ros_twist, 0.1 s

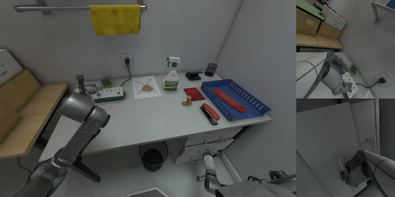R 362 -549 363, 49 -63 -60, 77 -1 64, 0, tips 18 44 133, 25 54 135, 6 61 135, -12 58 131. L 621 149 950, 79 -49 -37, -45 -87 21, 34, tips 15 -26 134, 25 -76 135, 6 -76 135, -11 -76 131. Base. Head -11 43. Camera 135 -18 1286, 72 -14 -68, -20 -98 0

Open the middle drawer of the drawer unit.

right_twist: {linear: {x: -0.025, y: -0.009, z: -0.001}, angular: {x: 0.00, y: 0.00, z: 0.00}}
right_gripper: {position: 0.000}
right_thumb: {thumb_x: 0.000, thumb_y: -0.001, thumb_z: 0.009}
right_index: {index_x: 0.000, index_y: 0.000, index_z: 0.000}
right_middle: {middle_x: 0.000, middle_y: 0.000, middle_z: 0.000}
right_ring: {ring_x: 0.000, ring_y: 0.000, ring_z: 0.000}
left_twist: {linear: {x: 0.000, y: 0.000, z: 0.000}, angular: {x: 0.00, y: 0.00, z: 0.00}}
left_gripper: {position: 0.033}
left_thumb: {thumb_x: 0.000, thumb_y: 0.000, thumb_z: 0.000}
left_index: {index_x: 0.000, index_y: 0.000, index_z: 0.000}
left_middle: {middle_x: 0.000, middle_y: 0.000, middle_z: 0.000}
left_ring: {ring_x: 0.000, ring_y: 0.000, ring_z: 0.000}
cmd_vel: {linear: {x: 0.000, y: 0.000}, angular: {z: 0.00}}
head: {pan: 0.00, tilt: 0.00}
